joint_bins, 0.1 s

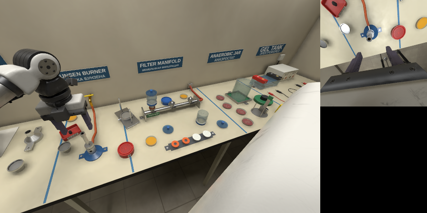R joints -58 105 68 113 67 103 141, 649 -16 196, 0 -1 -100, -37 -93 0, 69. Torso joints 583. Base. Camera 237 -53 536, 61 -48 -63, -62 -78 0

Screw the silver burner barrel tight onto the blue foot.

125 128 124 132 124 129 125 161 128 128 128 128
